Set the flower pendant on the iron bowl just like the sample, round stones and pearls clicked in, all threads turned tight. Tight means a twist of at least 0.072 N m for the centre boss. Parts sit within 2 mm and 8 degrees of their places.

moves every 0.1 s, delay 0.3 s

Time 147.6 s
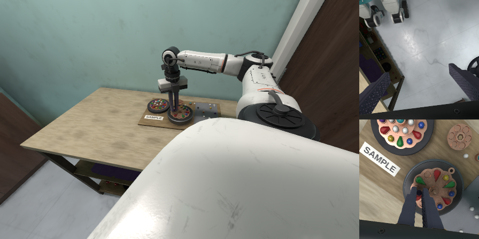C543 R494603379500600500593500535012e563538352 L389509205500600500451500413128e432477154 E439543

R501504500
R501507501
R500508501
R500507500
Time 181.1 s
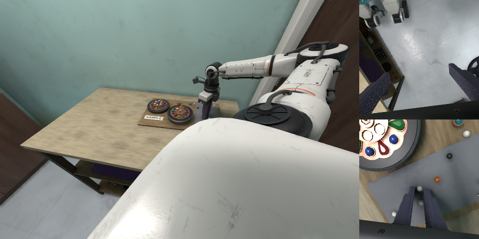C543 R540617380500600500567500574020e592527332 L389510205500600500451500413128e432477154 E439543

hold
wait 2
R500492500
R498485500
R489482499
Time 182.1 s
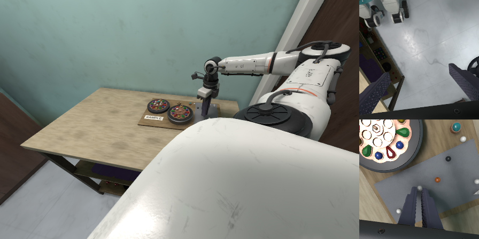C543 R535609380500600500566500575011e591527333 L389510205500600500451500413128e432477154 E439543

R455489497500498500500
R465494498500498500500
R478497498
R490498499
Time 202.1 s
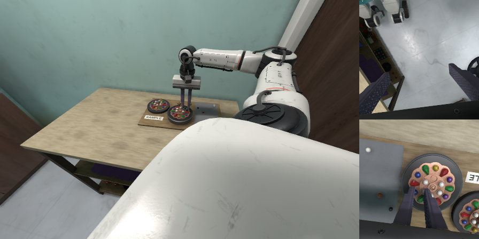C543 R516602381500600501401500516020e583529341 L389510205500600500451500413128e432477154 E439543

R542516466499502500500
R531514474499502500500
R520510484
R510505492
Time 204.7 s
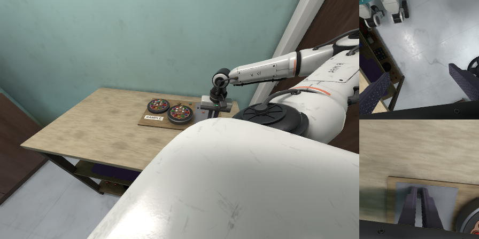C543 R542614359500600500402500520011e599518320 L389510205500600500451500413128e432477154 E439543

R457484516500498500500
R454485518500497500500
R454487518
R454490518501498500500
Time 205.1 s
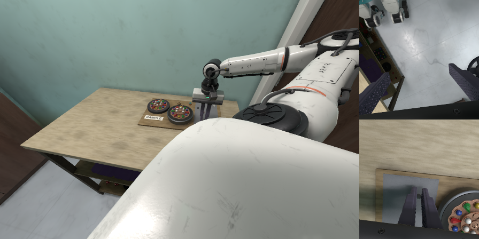C543 R528607365500600500402500519011e593522330 L389510205500600500451500413128e432477154 E439543

R456492517501498500500
R467496513
R479499509501499501500
R490500504
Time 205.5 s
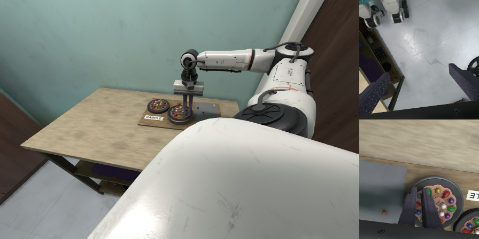C543 R508602373500600500401501515011e577532345 L389510205500600500451500413128e432477154 E439543

hold
R500500500500500500500
R500500500
hold
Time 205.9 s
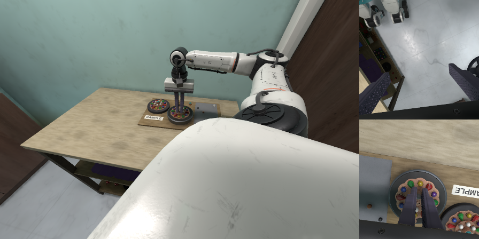C543 R502601375500600500401500514011e573535348 L389510205500600500451500413128e432477154 E439543

hold
R500504500
R500508500
R500508500
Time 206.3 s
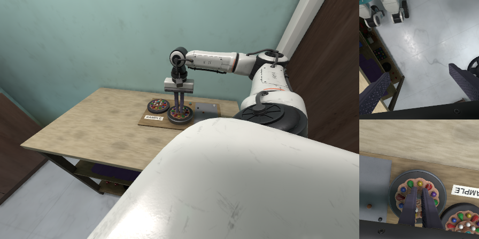C543 R502601375500600500401500514011e572535348 L389510205500600500451500413128e432477154 E439543

R501506500
R500504500
R500503500500500500510
R500501500500500500506
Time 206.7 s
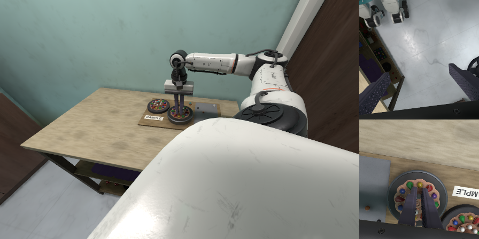C543 R502605375500600500401500514011e572535348 L389510205500600500451500413128e432477154 E439543

hold
hold
hold
hold
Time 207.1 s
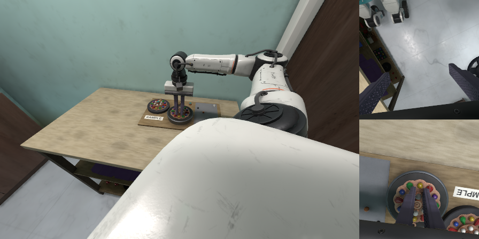C543 R502605375500600500401500514021e572535348 L389510205500600500451500413128e432477154 E439543

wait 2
R500494500
R500488501500497500513
R501490508500483500500
R502496516500469500500
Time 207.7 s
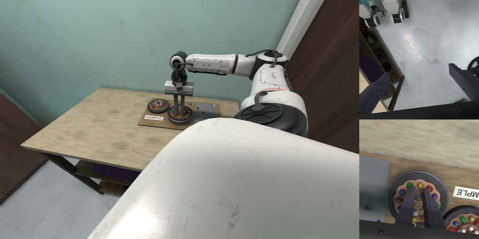C543 R502604375500600500401500514017e572535348 L389510205500600500451500413128e432477154 E439543

R502501517500468500500
R502503514500473500500
R501504508500484500500
R500506502
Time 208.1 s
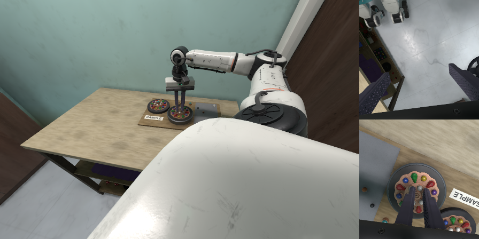C543 R503602380500600500402500478030e571536349 L389510205500600500451500413128e432477154 E439543

R500508500
R501510500
R501514500
R501517500
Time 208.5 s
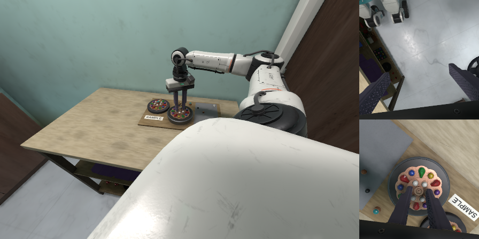C543 R503603383499600500407499464030e571536349 L389510205500600500451500413128e432477154 E439543

R501518500
R501517500499500499500
hold
hold
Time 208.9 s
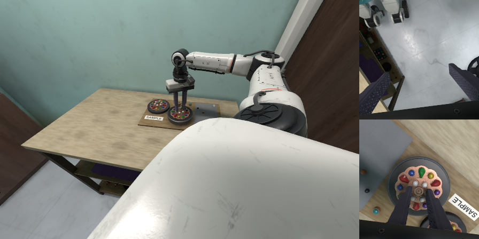C543 R503604383499600501407499464030e571536350 L389510205500600501451501413128e432477155 E439543

R501505500
R501495500499502499500
R501493500499511500500
R500494499500522501500
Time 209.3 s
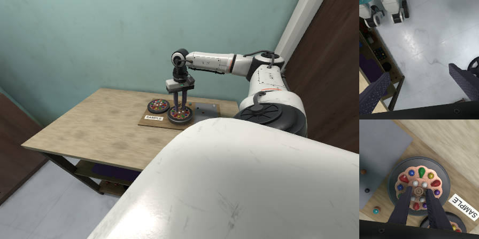C543 R503604383500600501407500464030e571536349 L389510205500600501451501413128e432477154 E439543

R500498500500534500500
R499501500500542500500
R500501500500545500500
R501500500500544500500
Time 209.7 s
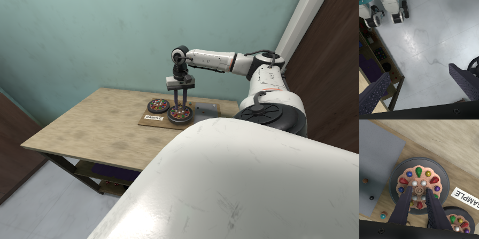C543 R503602383500600500400500496030e571536349 L389510205500600500450500413128e432477154 E439543

R500499500500534500500
R499500500500522500500
R500503500500511500500
R500506500
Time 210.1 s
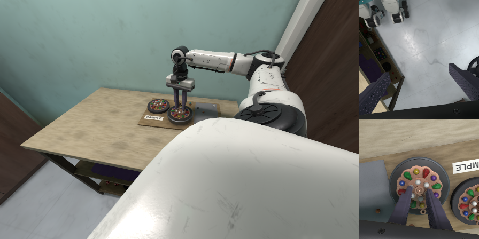C543 R504602382500600500416500555030e571536349 L389510205500600500451500413128e432477154 E439543

R500509500
R500511500
R500514500
R500517500
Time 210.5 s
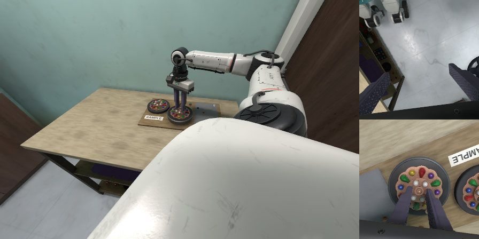C543 R503603383500600500422500563030e571536349 L389510205500600500451500413128e432477154 E439543

R501517500
hold
R500517500
hold
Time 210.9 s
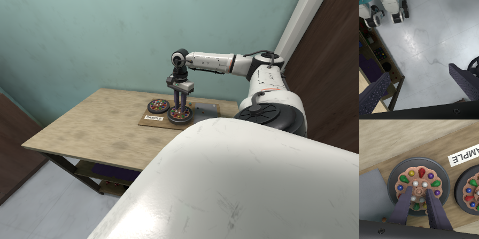C543 R503604383499600501423499563030e571536350 L389510205500600501451501413128e432477155 E439543

R500515500
R500505500
R500495500499501500500
R500493500500511500500
R500495500501522500500
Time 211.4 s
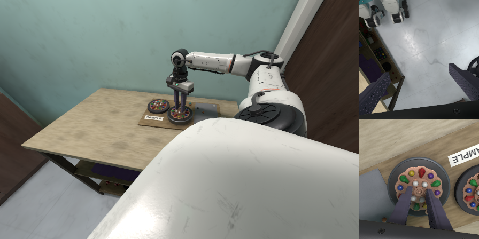C543 R503604383500600501423500563030e570537350 L389510205500600501451501413128e432477155 E439543

R500499500500533500500
R500500500500542500500
R500500500500545500500
R500500500500544500500
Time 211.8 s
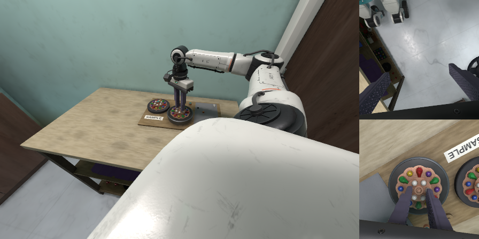C543 R503602383500600500440500580030e570536349 L389510205500600500450500413128e432477154 E439543

R500500500500534500500
R500501500500522500500
R500503500500511500500
R500506500
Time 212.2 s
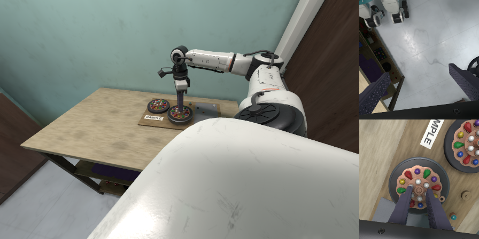C543 R503602383500600500501500600030e570536349 L389510205500600500451500413128e432477154 E439543

R500509500
R500511500
R500514500
R500517500
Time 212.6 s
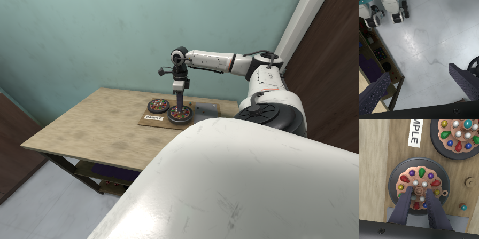C543 R503603383500600500516500599030e570536349 L389510205500600500451500413128e432477154 E439543

R501518500
hold
hold
R501505500
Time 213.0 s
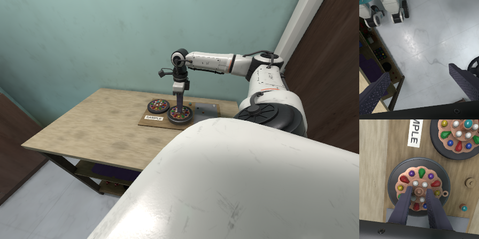C543 R503604383500600501516500599030e570536350 L389510205500600501451501413128e432477155 E439543

R502495502500498499500
R506492512500489500500
R512494523500478500503
R519501535500468500500
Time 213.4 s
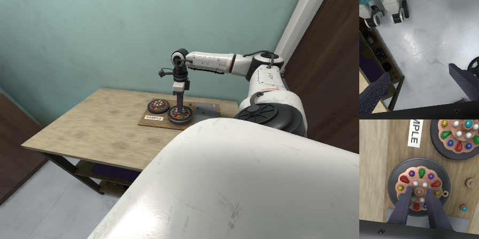C543 R504604383500600500516500599030e571536349 L389510205500600500451500413128e432477154 E439543

R523507545500460500500
R525514548500457500500
R524519545501459500500
R519518536501468500500
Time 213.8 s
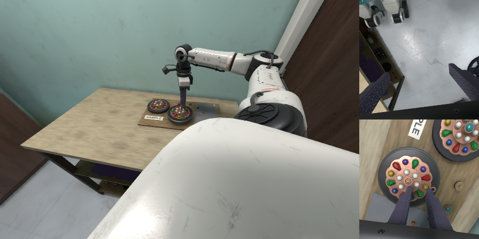C543 R510602395500600500477500597030e569537350 L389510205500600500450500413128e432477154 E439543

R512515524501478500500
R506508513501488500500
hold
hold
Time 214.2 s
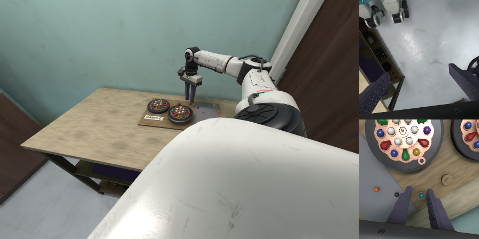C543 R520610412500600499430501571033e563542352 L389510205500600500451500413128e432477154 E439543

hold
R500506500
R500511500
R499512500
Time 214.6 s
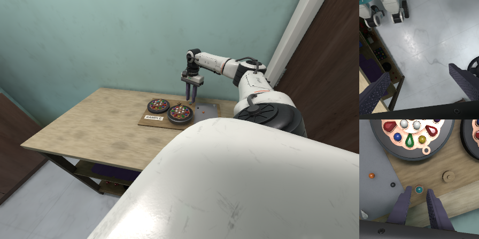C543 R521611414500600499425500567033e563543352 L389510205500600500451500413128e432477154 E439543

R499510500
R500506500
R500503500501500500467
hold
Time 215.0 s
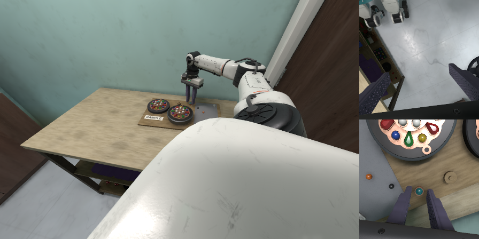C543 R521615414500600500425500567033e562544352 L389510205500600500451500413128e432477154 E439543

hold
hold
hold
hold
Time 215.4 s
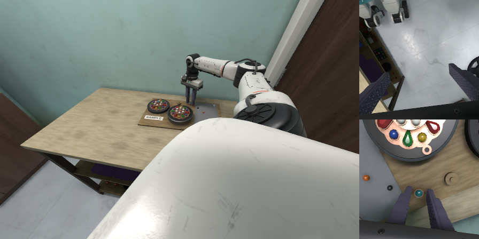C543 R520616414500600500425500567033e563543352 L389510205500600500451500413128e432477154 E439543

hold
hold
R500492500
R499483498500498500500
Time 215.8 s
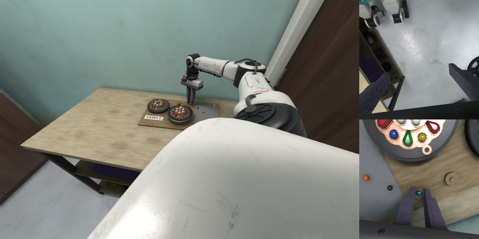C543 R520616414500600500425500567019e563543352 L389510205500600500451500413128e432477154 E439543

R494479488500489500500
R488479477499477500500
R481477464499465500500
R476477455499456500500
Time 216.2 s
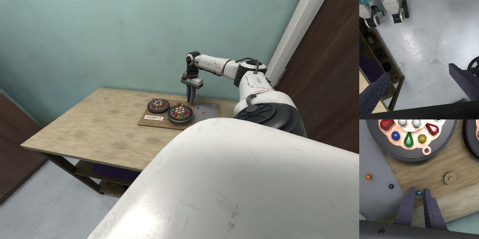C543 R520612413500600501423500564019e565541351 L389510205500600500451500413128e432477154 E439543

R474482451499453500500
R475487453499454500500
R481492464499464500500
R488496477499477500500
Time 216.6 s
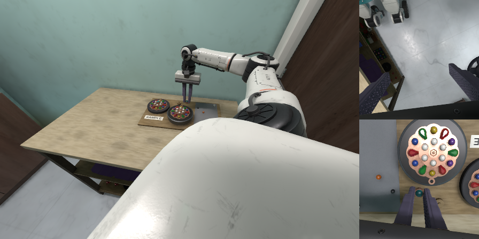C543 R511602397500600501401500512019e570537349 L389510205500600500451500413128e432477154 E439543

R494499489499489500500
R498500497
hold
hold
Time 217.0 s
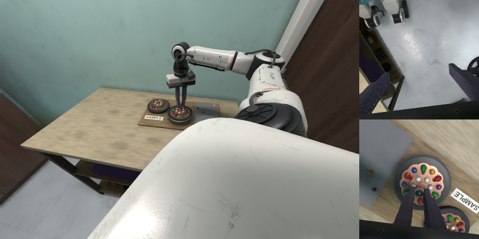C543 R504599383500600501406500465019e571536349 L389510205500600500451500413128e432477154 E439543

R500504500
R500507500
R500509500
R500508500
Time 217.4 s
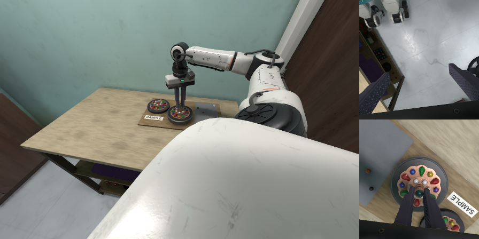C543 R503599382500600500407500464019e570536349 L389510205500600500451500413128e432477154 E439543

R500505500
R500503500
hold
hold
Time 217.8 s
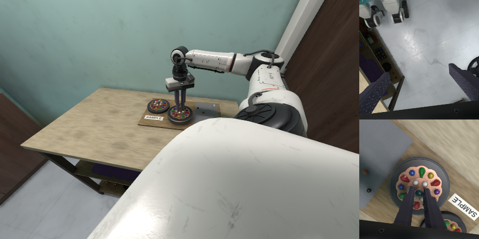C543 R503603382500600500406500465018e571536349 L389510205500600500451500413128e432477154 E439543

hold
R500501500500522501500
R499501500500545501500
R500501500500553500500
R500501500499553500500
R500501500499553500500
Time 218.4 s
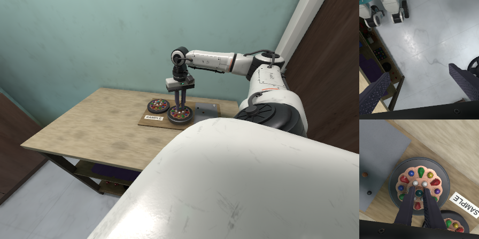C543 R503603382500600501401500488018e571536349 L389510205500600500451500413128e432477154 E439543

R500501500500554500500
R500501500500554500500
R500501500500553500500
R500501500500553500500
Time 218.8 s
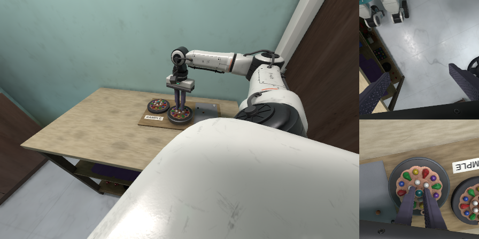C543 R503603382500600500423500564018e571536349 L389510205500600500451500413128e432477154 E439543

R500501500500553500500
R500501500500553500500
R500501500500554500500
R500501500500554500500
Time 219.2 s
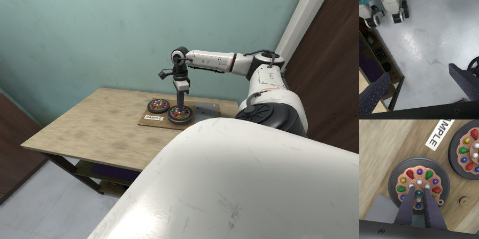C543 R503603383500600500495500600018e571536349 L389510205500600500451500413128e432477154 E439543

R500501500500553500500
R500501500500553500500
R500501500500553500500
R500501500500553500500
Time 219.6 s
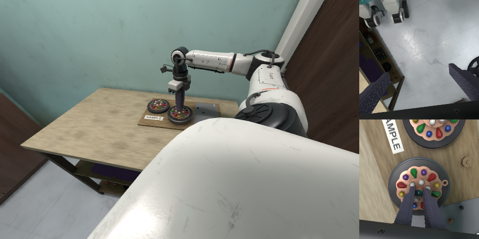C543 R503603383500600500570500571018e571536349 L389510205500600500451500413128e432477154 E439543

R500501500500554500500
R500501500500554500500
R500501500500553500500
R500501500500553500500
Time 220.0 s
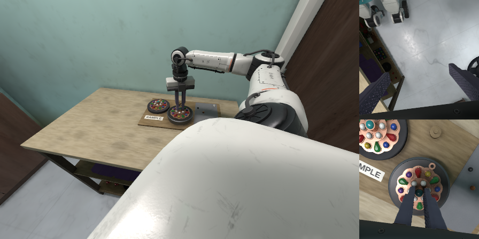C543 R503603383500600500600500497018e571536349 L389510205500600500451500413128e432477154 E439543

R500501500500553500500
R500501500500553500500
R499501500500552500500
R499501500500544500500
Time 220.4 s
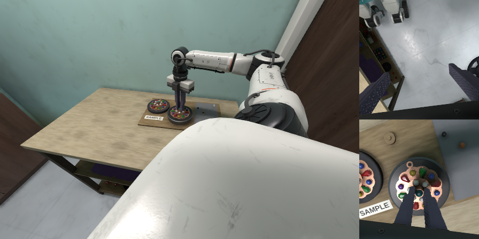C543 R504603383500600500566500425018e571536349 L389510205500600500451500413128e432477154 E439543

R499501500500534500500
R499501500500519500500
R499501500500506501500
hold
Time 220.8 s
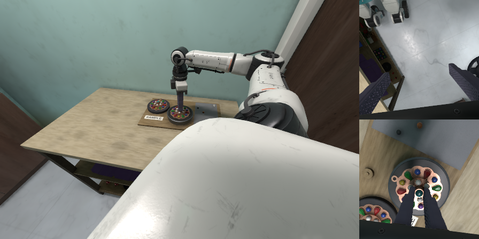C543 R503603383500600500500500400018e570536349 L389510205500600500451500413128e432477154 E439543

hold
R499501500500499500510
R499501500500500500508
hold
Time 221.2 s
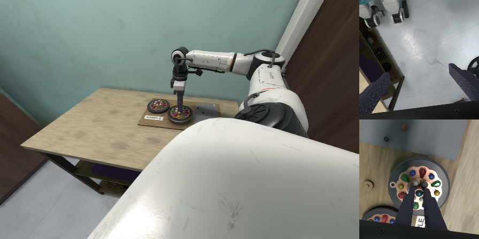C543 R503603383500600500489500401018e571536349 L389510205500600500451500413128e432477154 E439543

hold
R499501500500499500500
hold
R501500500500496500500
R501500500500477500500
